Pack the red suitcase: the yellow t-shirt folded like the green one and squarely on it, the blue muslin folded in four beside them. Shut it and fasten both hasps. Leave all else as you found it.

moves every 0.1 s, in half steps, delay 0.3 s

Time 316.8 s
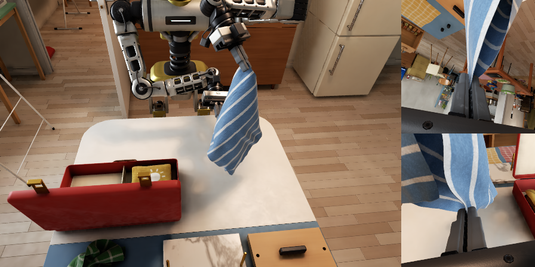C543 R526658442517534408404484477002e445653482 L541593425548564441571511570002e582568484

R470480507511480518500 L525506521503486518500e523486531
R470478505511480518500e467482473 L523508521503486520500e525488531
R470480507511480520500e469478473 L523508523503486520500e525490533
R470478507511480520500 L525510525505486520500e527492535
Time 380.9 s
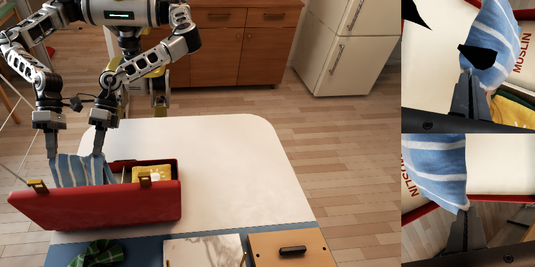C543 R401646378510569429508428431002e345605469 L432645382486568428492572569002e492592467

hold
hold
hold
hold
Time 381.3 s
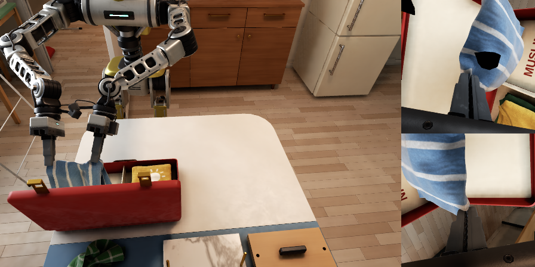C543 R401646375511567426508425434002e347605469 L431646379486565426493574567002e491593466

hold
hold
hold
hold
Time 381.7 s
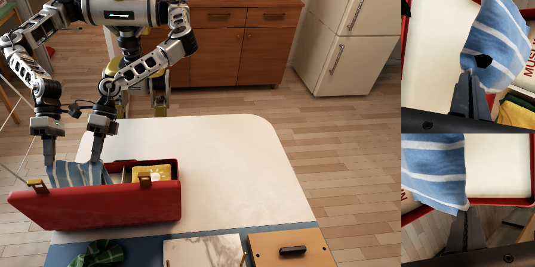C543 R401646375511567426508425434002e347605469 L431646379486565426493574567002e491593466

hold
hold
hold
hold
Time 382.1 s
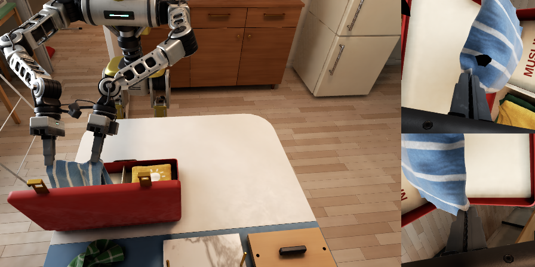C543 R401646375511567426508425434002e347605469 L431646379486565426493574567002e491593466

hold
hold
hold
hold
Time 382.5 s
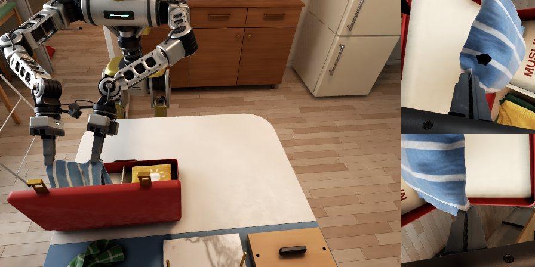C543 R401646375510567426508425434002e347605469 L431646379486565426493574567002e491593466

hold
hold
hold
hold
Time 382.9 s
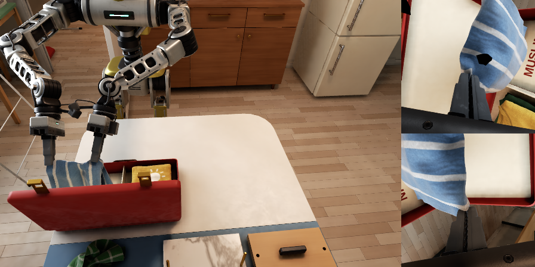C543 R401646375510567426508425434002e347605469 L431646379486565426493574567002e491593466

hold
hold
hold
hold
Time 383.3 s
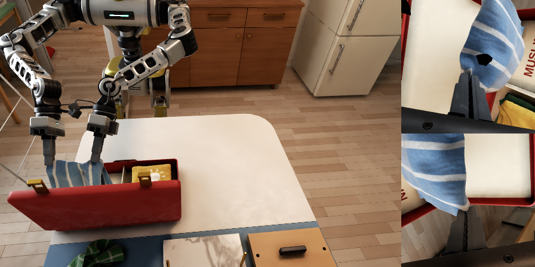C543 R401646375510567426508425434002e347605469 L431646379486565426493574567002e491593466

hold
hold
hold
hold
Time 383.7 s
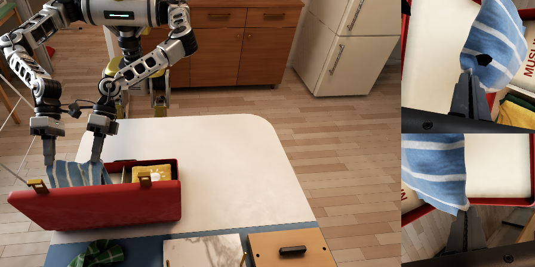C543 R401646375511567426508425434002e347605469 L431646379486565426493574567002e491593466

hold
hold
hold
R498500500
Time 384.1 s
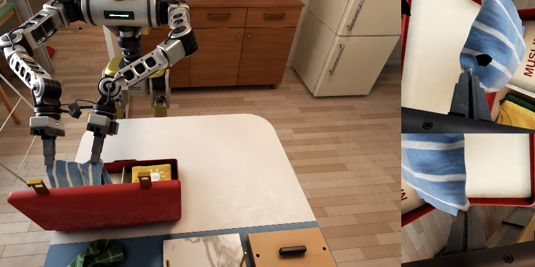C543 R401646375511567426508425434002e347605469 L431646379486565426493574567002e491593466

R498508500 L500508500
R496516498 L500518498498500502500
R496522496 L498524496
R498524494 L498524494
R498526492498500500500 L498524492498500500500
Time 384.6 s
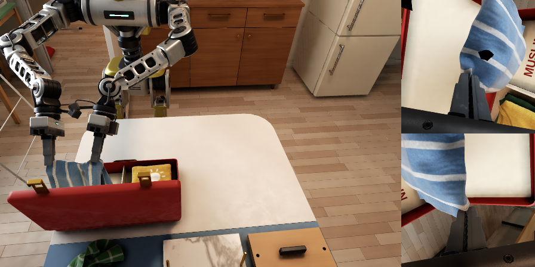C543 R400648375511567426508426434002e347606469 L431648379486565425492575566002e491594466

R496528490 L498526490496500500500
R498526488496500500500 L498528488
R500526488496500500500 L500528488496500498500
R500526486496500500500 L502526486494500498500
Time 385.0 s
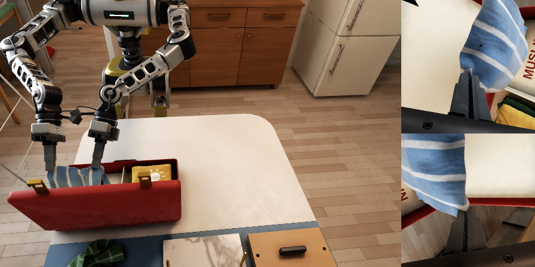C543 R400653373511566426508425434002e349609469 L431653377486564425492575565002e489598466

R501524482494500500500 L501524482494500500500
R503522480494500500500 L503520478
R503518478 L503516478496500500500
R503508476498500500500 L503510478
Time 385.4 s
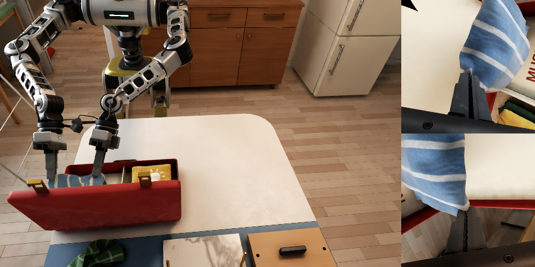C543 R400658370511564424508423437002e352612469 L431659374486562422493578563002e485603466

R503504478 L503506478
R503502480 L503500478
R503500482 L503500482
R500498488 L502500490
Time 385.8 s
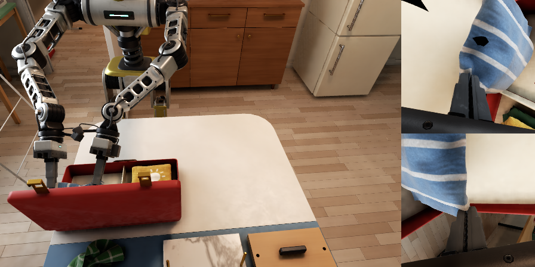C543 R401662365511562422508422438002e358614468 L432662369486560421493579561002e481606466

hold
hold
hold
hold
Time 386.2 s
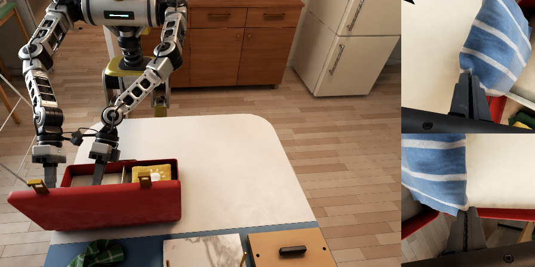C543 R401662362511562422508422438002e362614467 L432662366486560421493579561002e478607467

hold
hold
hold
hold
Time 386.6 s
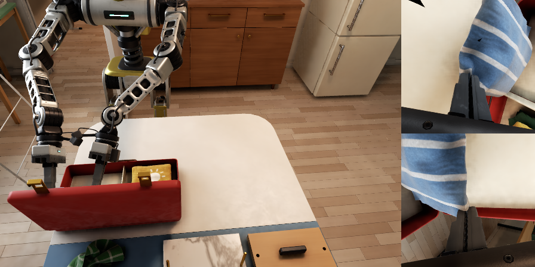C543 R401662362511562422508422438002e362614467 L432662366486560421493579561002e478607467

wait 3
R500506506 L498506506
R500512514498502498500 L496512514500498498500
R497516520 L497516518
R497518522 L497516520500500500500e512494498
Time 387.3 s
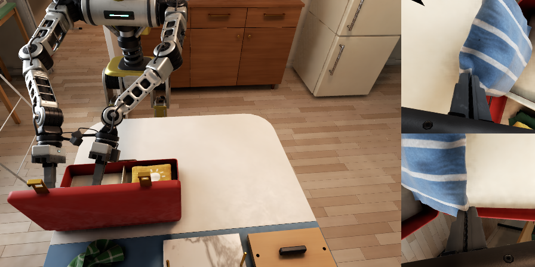C543 R401662362511562422508422438002e362614468 L432662366486560421493579561002e478607467

R497518522e476502505 L497516524e516494499
R497516524502498500500 L497514526502500500500
R497514526 L497516526
R497518528504500500500 L497518526504500500500
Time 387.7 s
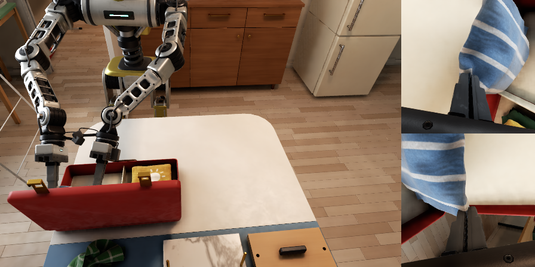C543 R401666367511561422506421439002e356616469 L431665370487560421493579561002e481607466

R497520526506500502500 L497522528506500500500
R497524526506500502500 L497524528506500500500
R497526528508500500500 L497526528508500502500
R497526528508500500500 L497526528508500502500
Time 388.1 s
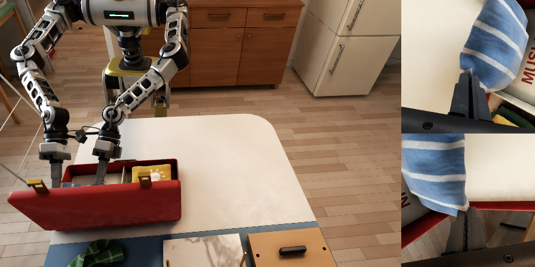C543 R400669372511563423507422437002e351617470 L431669376487562422493577563002e484607467

R495526528510500502500 L497526528508500500500
R495528530510500502500 L497528528510500500500
R497530530510500500500 L497528530510500500500
R497530530510500500500 L497528530510500500500
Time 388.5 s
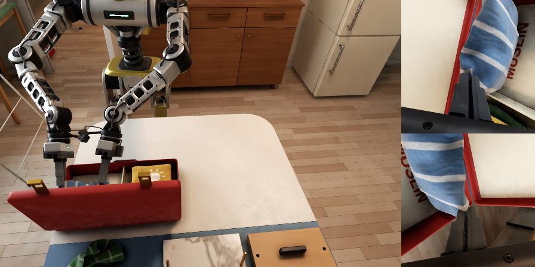C543 R399675378510567427508426433002e348619472 L430675382486566426492574567002e486609467

R495528530512500502500 L495528530512500502500
R497528530512500502500 L497528528512500502500
R497526526512500500500 L497526526512500500500
R497526524514500500500 L497526526514500500500
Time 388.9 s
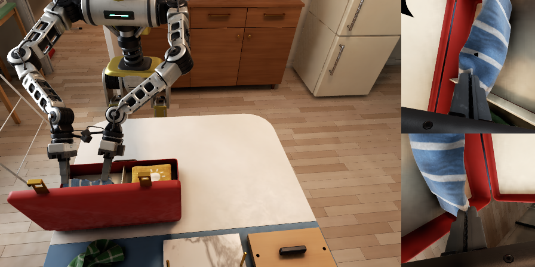C543 R398681385510573432508432427002e346620473 L429681389486571431491568572002e488611468

R497524524514500502500 L495524526514500502500
R497524524514500502500 L497524524514500502500e496500498
R497522522514500502500 L497522520514500500500
R497522520514500500500 L497522518514500500500
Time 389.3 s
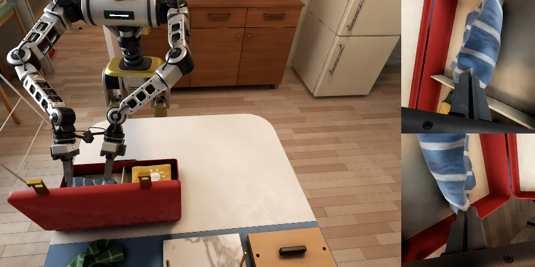C543 R398687391509579440509439421002e346621474 L428687395485577438491561579002e488613468

R499522520512500500500 L497524520514500502500
R497522518512500502500 L499522518512500502500
R497522516512500502500 L499520516510500500500
R499522516512500500500 L497520516510500500500
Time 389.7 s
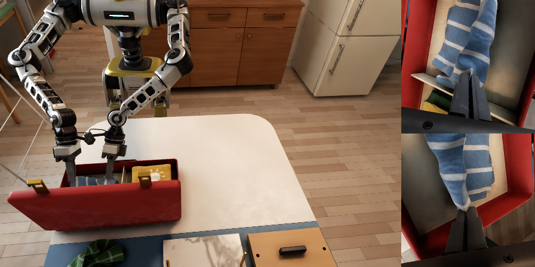C543 R397692395508585448510448415002e346622474 L428692399484583447490552585002e487613468

R499520516510500500500 L497520516510500502500
R498518512508500502500 L500518514510500502500
R498516512508500502500 L500516510510500500500
R498514510508500500500 L498514510508500500500
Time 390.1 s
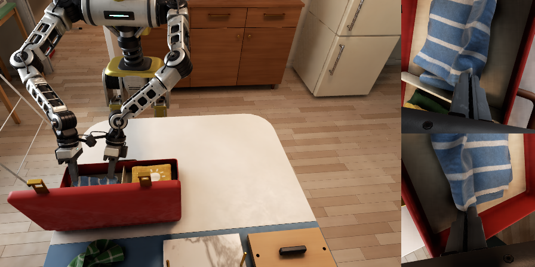C543 R397697399507589456510455411002e347624474 L427696403483587454489545589002e486616469

R498508506 L498510506
L500504502
hold
hold
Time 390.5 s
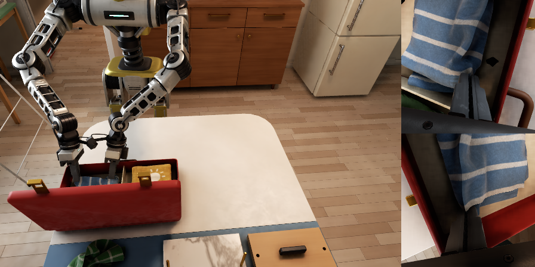C543 R396700401507592461511461409002e348625474 L427699405483590459489539591002e485617469

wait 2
Re498496496 L500500500e502500498
Re496502494 Le506502496
R500498498e492510496 Le508506496
Re490514498 L500498500e510510496
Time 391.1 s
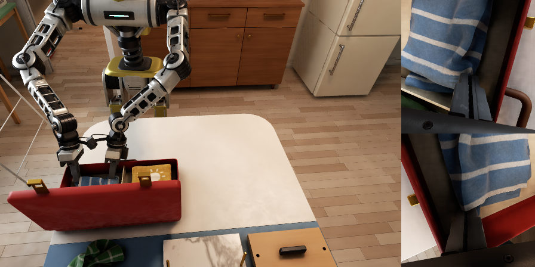C543 R396700402507592461511461409002e348624474 L427700405483590459489540591002e486617469

R500498500e490516496 Le512512496
Re488518496 Le512514496
Re488520496 Le512516496
Re490522498 Le512516496
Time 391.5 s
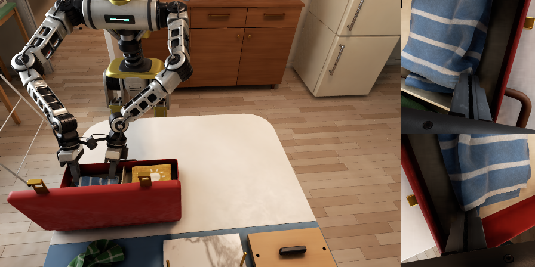C543 R396700401507592461511461409002e346627473 L427699405483590459489540591002e488619468

Re492520498 Le510516496
Re492518498 Le508516498
Re492518498 L500500500e508514498
Re494518498 L502502500e508514498
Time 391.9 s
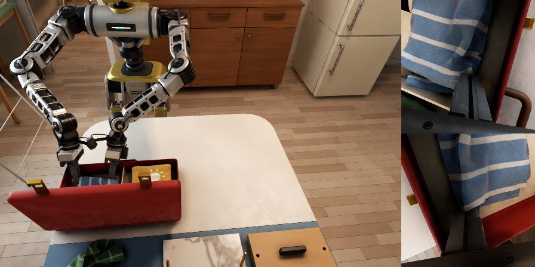C543 R397700401507592461511460409002e344632473 L427699405483590459489540591002e490623467

Re494516498 Le506514498
R500500500e496516496 L500502500e506514498
Re494520498 Le506518498
Re496518498 Le506516498
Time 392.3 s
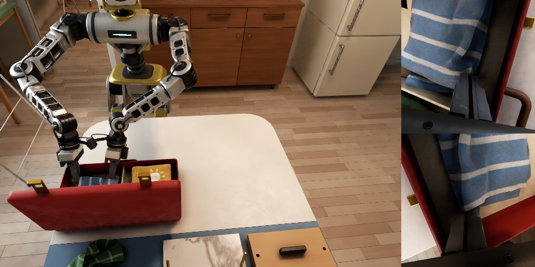C543 R396700401507592461511460409002e342635472 L427699405483589459489540591002e492626467

R500500500e498510498 Le502510500
Re500504498 Le500504500
hold
hold
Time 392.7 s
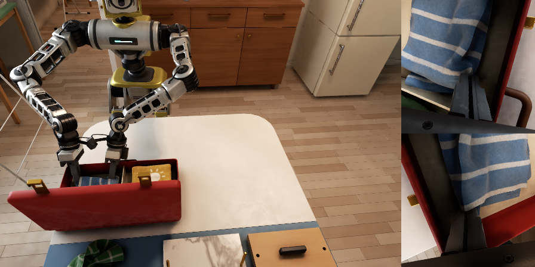C543 R396700401507592461511460409002e341639472 L427699405483590459489540591002e493629467

hold
L500500494500500500512
L502498490502500500516
L500494494508498500500
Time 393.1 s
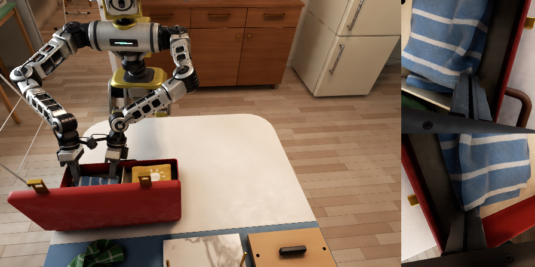C543 R397700402507592461511461409002e341639472 L427699405483590459489540591002e493629467

L500492500512496500500
L500488506516494503500
L500486508520494503510
L502486506520496501500
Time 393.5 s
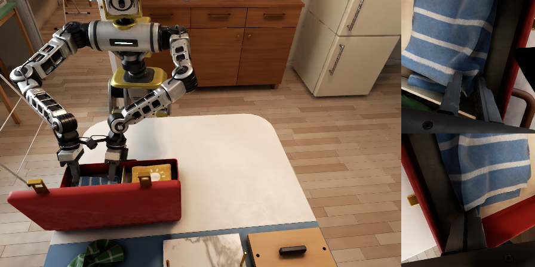C543 R396700402507592461511461409002e341639472 L427698404483592464488535593018e492629467

L502486504520500501510
L502484500520502501500
L504486498520502501506
L504490498520504501500
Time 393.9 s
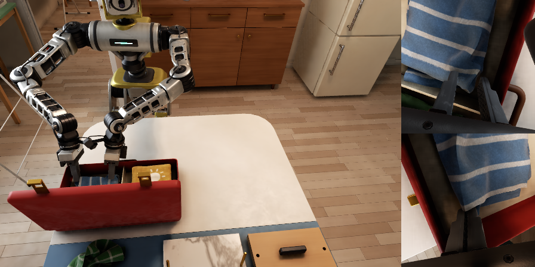C543 R396700402507592461511461409002e341639472 L428695405483596477485520597038e489628466

L502496498518504501500
L500500500514504500500
L500502500512502500500
L500502500508500500500
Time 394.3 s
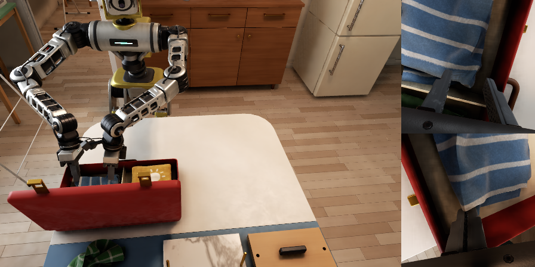C543 R396700402507592461511461409002e341639472 L428693405482598493487504599044e482629466

hold
hold
L500520494
L502540490498502500500
